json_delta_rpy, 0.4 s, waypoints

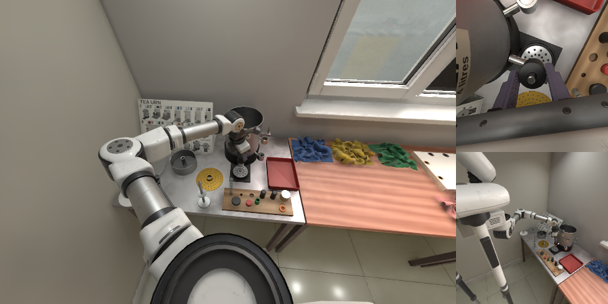R 753 -115 151, 10 -22 -97, -92 -39 0, 39. Base. Camera 248 -6 743, 67 -5 -74, -8 -100 0

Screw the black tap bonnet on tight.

{"arm": {"rotation": {"roll": 0.0, "pitch": 0.1, "yaw": 23.9}, "grip": 0.49}, "base": {"forward": -0.1, "left": 0.3, "turn_left": 0.0}}
